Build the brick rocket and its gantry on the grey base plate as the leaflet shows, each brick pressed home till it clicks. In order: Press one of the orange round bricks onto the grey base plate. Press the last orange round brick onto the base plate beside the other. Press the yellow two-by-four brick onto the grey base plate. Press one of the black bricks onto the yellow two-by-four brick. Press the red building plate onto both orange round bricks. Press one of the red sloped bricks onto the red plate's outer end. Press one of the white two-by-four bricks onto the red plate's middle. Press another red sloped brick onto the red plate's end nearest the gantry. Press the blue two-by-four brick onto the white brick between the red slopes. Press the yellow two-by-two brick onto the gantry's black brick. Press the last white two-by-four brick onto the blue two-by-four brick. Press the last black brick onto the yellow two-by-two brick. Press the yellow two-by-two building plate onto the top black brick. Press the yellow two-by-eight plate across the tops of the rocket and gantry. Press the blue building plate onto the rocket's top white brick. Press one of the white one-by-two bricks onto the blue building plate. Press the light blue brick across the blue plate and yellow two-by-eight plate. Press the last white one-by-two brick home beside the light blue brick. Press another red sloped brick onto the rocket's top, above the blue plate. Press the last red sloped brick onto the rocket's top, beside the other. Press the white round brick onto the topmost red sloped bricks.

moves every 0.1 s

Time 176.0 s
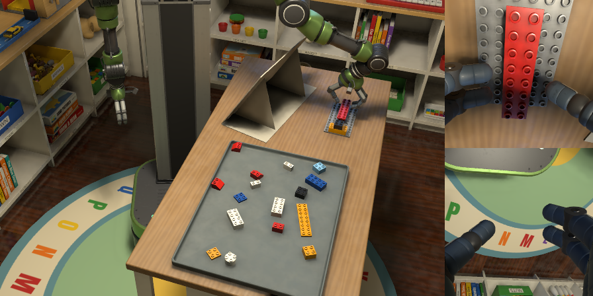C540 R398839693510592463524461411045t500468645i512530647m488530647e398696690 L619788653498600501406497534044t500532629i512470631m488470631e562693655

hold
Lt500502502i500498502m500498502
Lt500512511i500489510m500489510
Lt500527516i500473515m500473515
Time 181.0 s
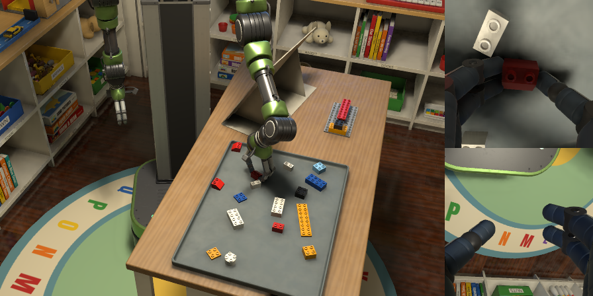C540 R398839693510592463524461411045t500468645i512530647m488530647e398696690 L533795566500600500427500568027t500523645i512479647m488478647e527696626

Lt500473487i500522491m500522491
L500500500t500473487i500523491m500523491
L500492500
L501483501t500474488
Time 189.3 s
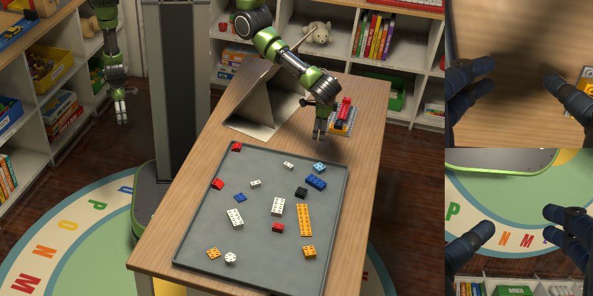C540 R398839693510592463524461411045t500468645i512530647m488530647e398696690 L588783606500600501532499595046t500532645i512469647m488469647e528702650

hold
hold
hold
B501500500
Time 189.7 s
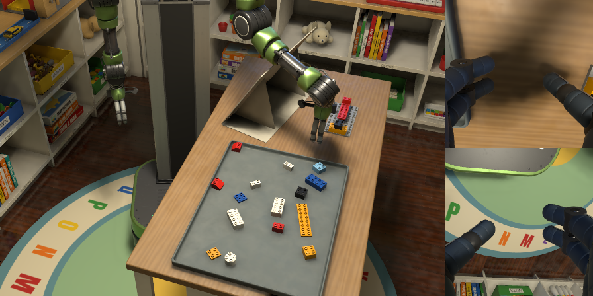C540 R398839693510592463524461411045t500468645i512530647m488530647e398696690 L588784605500600500534500594046t500532645i512469647m488469647e528702650

B509496500
B522490500
B532486500
B533486499
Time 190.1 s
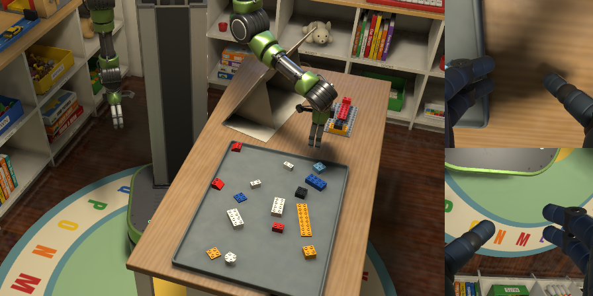C540 R394839684510592462524461411045t500468645i512530647m488530647e395696682 L584783595500600500534500594046t500532645i512469647m488469647e525702641

B523490499
hold
hold
hold
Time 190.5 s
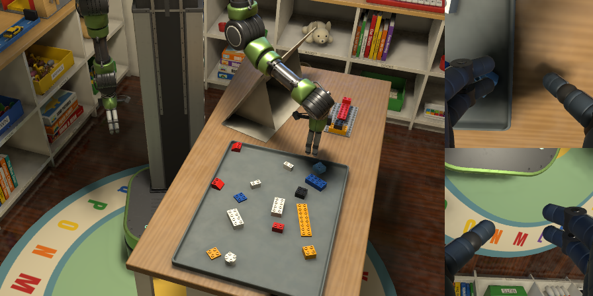C540 R392839679510592463523462411045t500468645i512530647m488530647e393696676 L582784590500600501534499594046t500532645i512469647m488469647e522703635

hold
hold
hold
hold
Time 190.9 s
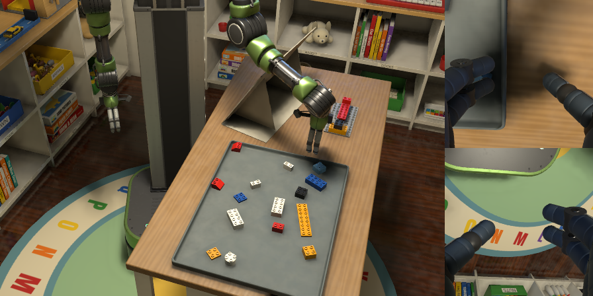C540 R393839679510592463523461411045t500468645i512530647m488530647e393696676 L582784590500600500534500594046t500532645i512469647m488469647e522702635

hold
hold
hold
hold
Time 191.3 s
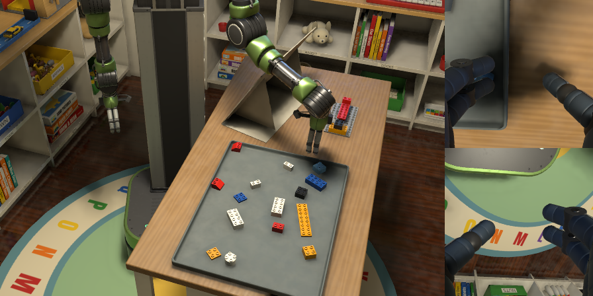C540 R392839679510592463523461411045t500468645i512530647m488530647e393696676 L582784590500600500534500594046t500532645i512469647m488469647e522702635

hold
hold
L494501489500507500500
L488500479500514500500
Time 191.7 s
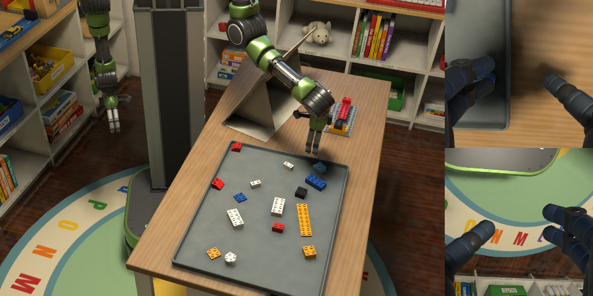C540 R392839679510592463523461411045t500468645i512530647m488530647e393696676 L581784589500600500538500593046t500532645i512469647m488469647e522702635

L481500465500524500500
L475500455500531500500
L471500447500536500500
L469500444500538500500
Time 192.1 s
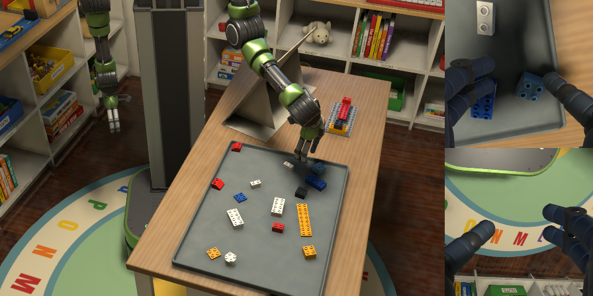C540 R392839679510592463523461411045t500468645i512530647m488530647e393696676 L573783575500600501566499575046t500532645i512469647m488469647e521702633

L468500442499539500500
L468500442499540500500
L468500442499540500500
L467500442499540501500
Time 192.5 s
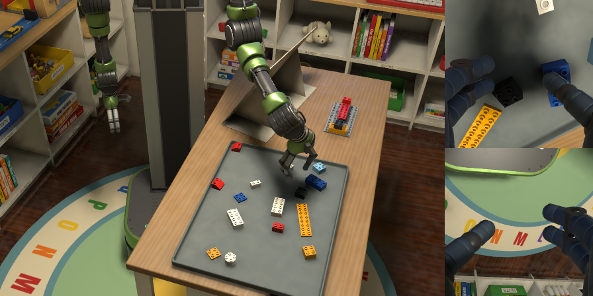C540 R392839679510592463523461411045t500468645i512530647m488530647e393696676 L563783556501600501592499539046t500532645i512469647m488469647e520701627

L468501442499540501500
L468501443499540500500
L470501446499537500500
L473502452499533500500
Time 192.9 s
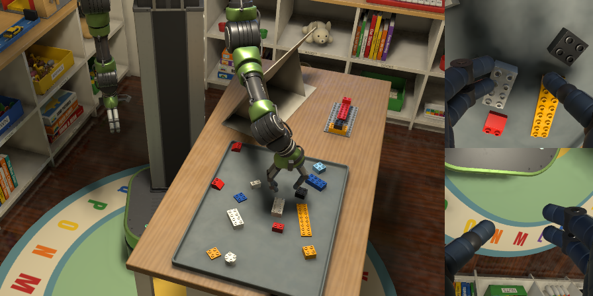C540 R392839679510592463523461411045t500468645i512530647m488530647e393696676 L552783538500600500600500497046t500532645i512469647m488469647e518699619

L479506463500526500500
L485509473499519500500
L491509484499512501500
hold
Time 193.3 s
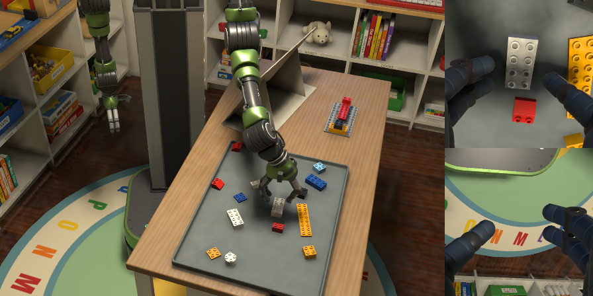C540 R392839679510592463523461411045t500468645i512530647m488530647e393696676 L547786530500600500597500476046t500532645i512469647m488469647e518697613

hold
hold
hold
hold
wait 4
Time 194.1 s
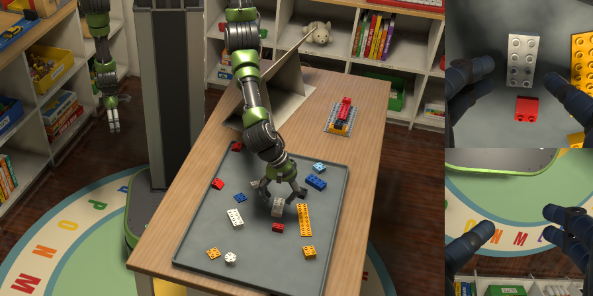C540 R392839679510592463523461411045t500468645i512530647m488530647e393696676 L547786529500600500597500475046t500532645i512469647m488469647e518697612

L501505502500499499500
L502510502
L502515502
L502518501
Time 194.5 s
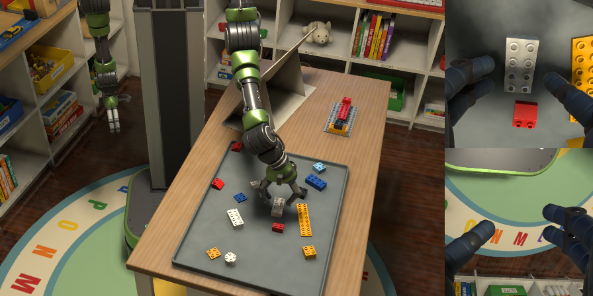C540 R392839679510592463523461411045t500468645i512530647m488530647e393696676 L547789530500600500597500475046t500532645i512469647m488469647e518697611

L501518501
L500516500t500496500i500504500m500504500
L500511500t500488500i500512500m500512500
L500507501i500512500m500512500
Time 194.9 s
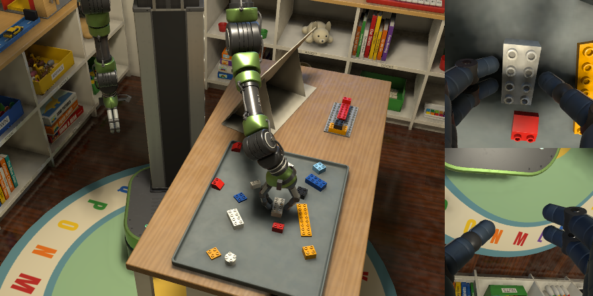C540 R392839679510592463523461411045t500468645i512530647m488530647e393696676 L548793530500600500597500475032t500525645i512476647m488476647e519695608

L500504501t500488500i500512500m500512500
Lt500496499i500503499m500503499
Lt500486494i500511496m500511496
Lt500475487i500519491m500520491
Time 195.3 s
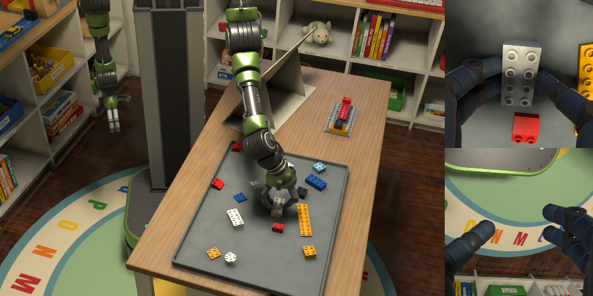C540 R392839679510592463523461411045t500468645i512530647m488530647e393696676 L548794530500600500597499475026t500522645i512478647m488478647e519695607

Lt500472486i500522491m500522491
L500500500i500524491m500524491
L500491500
L500481501500499500500t500474488
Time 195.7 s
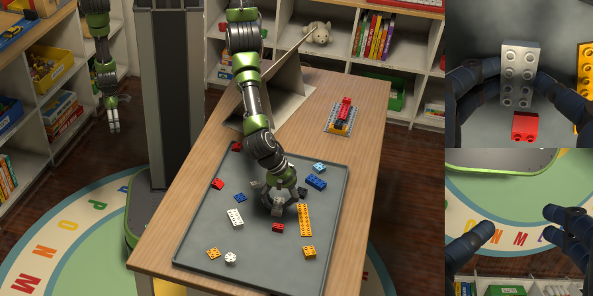C540 R392839679510592463523461411045t500468645i512530647m488530647e393696676 L548792530501600500597499475025t500520644i512478646m488478647e519695608

L502475505500496500500
L506475513500492500500
L513481524500484500500
L520489536500476501500
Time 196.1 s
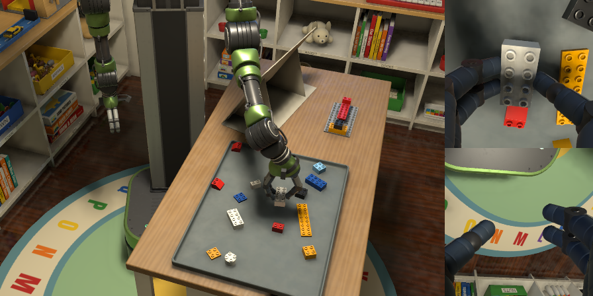C540 R392839679510592463523461411045t500468645i512530647m488530647e393696676 L550785534500600500599500486025t500520644i512478646m488478647e518698615

L526494547500468501500
L529496555501462501500
L531496559501459500500
L532496560501458500500
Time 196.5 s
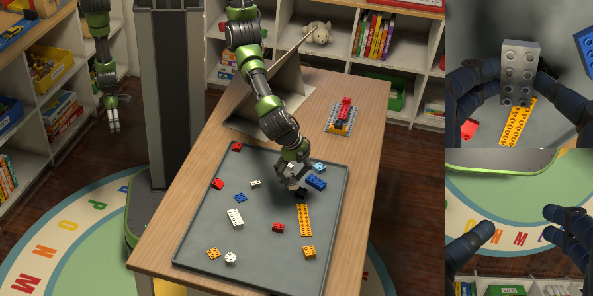C540 R392839679510592463523461411045t500468645i512530647m488530647e393696676 L560783551499600500596501527025t500520644i512478646m488478647e519701623

L533496561500458500500
L533496561500459500500
L532497561501458500500
L532497561501458500500
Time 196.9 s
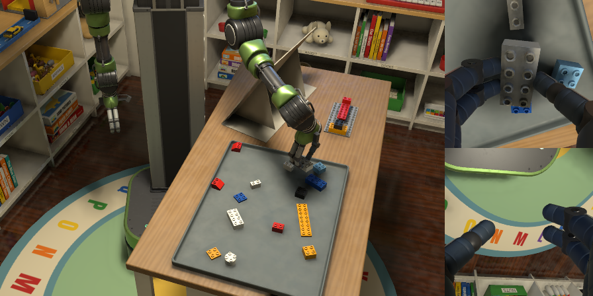C540 R392839679510592463523461411045t500468645i512530647m488530647e393696676 L571781570499600499573501568025t500520644i512478646m488478647e520702631

L532497560501458500500
L532496560500458500500
L533496561500458500500
L533496561500458500500
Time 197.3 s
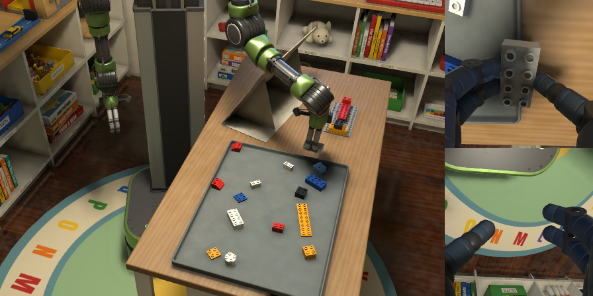C540 R392839679510592463523461411045t500468645i512530647m488530647e393696676 L583780589500600498534502594025t500520644i512478646m488478647e521703636

L532497561500459500500
L532496560501459500500
L532496560501459500500
L532496560500458500500
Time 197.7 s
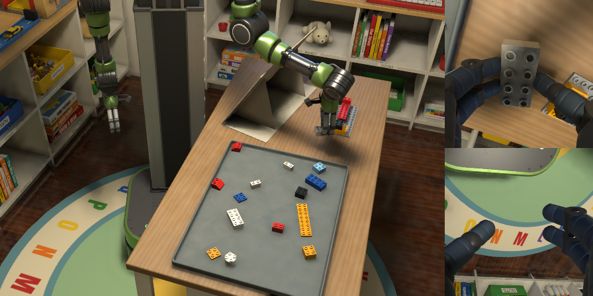C540 R392839679510592463523461411045t500468645i512530647m488530647e393696676 L594778608500600498489502599025t500520644i512478646m488478647e525702638

L532498561500458500500
L532499561500458500500
L533499561500459499500
L532499562499459498500
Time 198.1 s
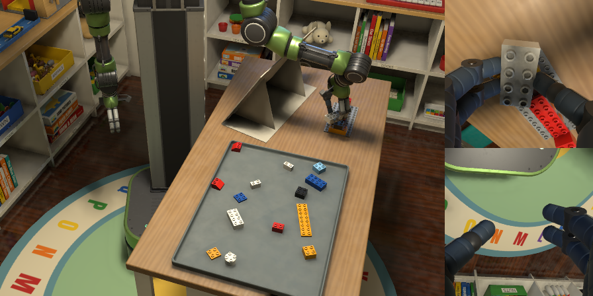C540 R392839679510592463523461411045t500468645i512530647m488530647e393696676 L605778628502600497445504583025t500520644i512478646m488478647e533701639

L532499562499459497500
L531499561499460496500t500475489i500525490m500525490
L529500555499463497500
L524501547500468499500
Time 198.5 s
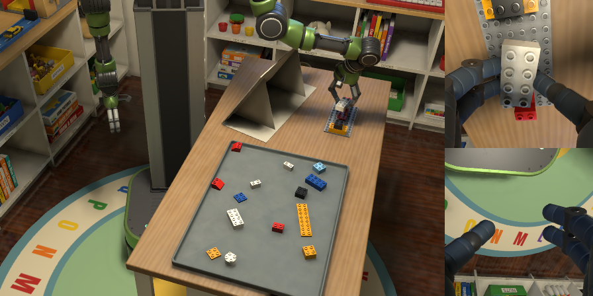C540 R393839679510592463523461411045t500468645i512530647m488530647e393696676 L616777646506600497415507552025t500520644i512478646m488478647e543699644

L518507534500475502500
L512512522501483504500
L506511511
L502506504501496502500
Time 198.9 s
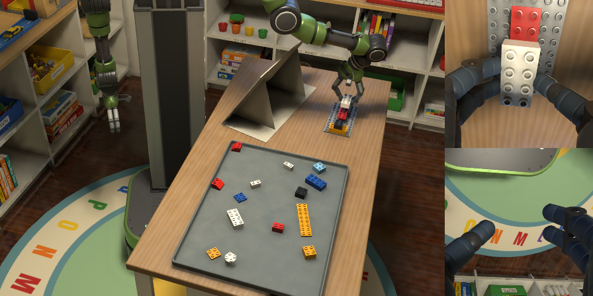C540 R393839679510592463523461411045t500468645i512530647m488530647e393696676 L620780653503600498407504535025t500520644i512478646m488478647e553694647

hold
L499501500
hold
hold
